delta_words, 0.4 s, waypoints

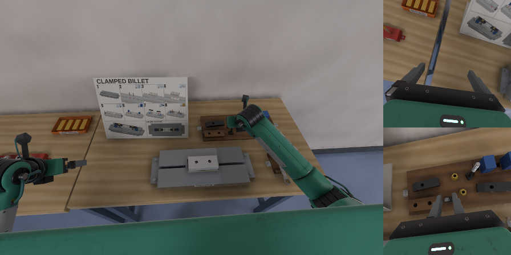R 205 615 496, -3 86 51, 100 -1 8, 26. L -453 542 251, -7 86 51, 99 0 13, 110. Base. Head -4 52. Camera 1545, 0 79 61, 100 0 0

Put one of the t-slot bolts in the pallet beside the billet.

R down 1 away 1 tipaway 0 close 26 L right 0 B500500500 E501500
